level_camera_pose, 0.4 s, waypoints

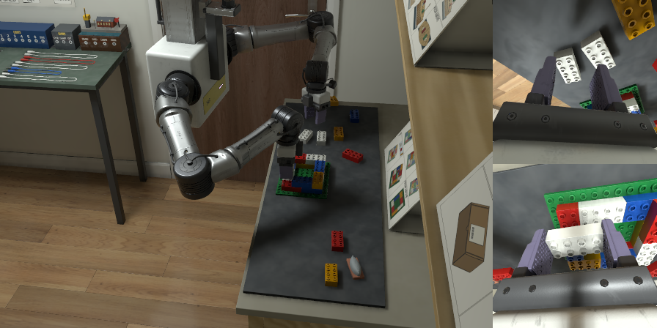R 93 1031 1425, 0 100 0, 13 0 99, 62. L 211 1034 1735, -1 100 -8, 60 -6 -80, 45. Base. Camera 1119, -2 58 82, 100 3 0
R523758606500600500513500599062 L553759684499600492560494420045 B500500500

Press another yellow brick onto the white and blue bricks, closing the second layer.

R523759608500600500518500598053 L563759711498599487589496454045 B499500500
